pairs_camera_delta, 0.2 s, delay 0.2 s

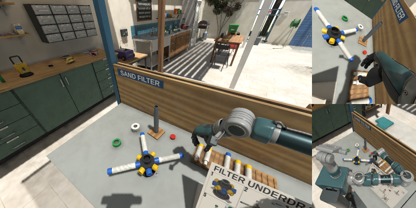R 201 188 550, 9 85 52, -57 -39 72, 30, tips 15 24 124, 24 69 126, 6 69 125, -10 40 66, -22 39 59. Base. Camera 686, 0 -79 -61

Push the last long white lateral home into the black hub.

position x=+114 y=+29 z=+6 rotation rx=+3.3 ry=-15.3 rz=-6.8 grip=+1 thumb thumb_x=+0 thumb_y=+0 thumb_z=+0 index index_x=+0 index_y=+0 index_z=+0 ring ring_x=+0 ring_y=+0 ring_z=+0 little little_x=+1 little_y=+1 little_z=-1 | base forward=+0 left=+0 turn_left=+0.0
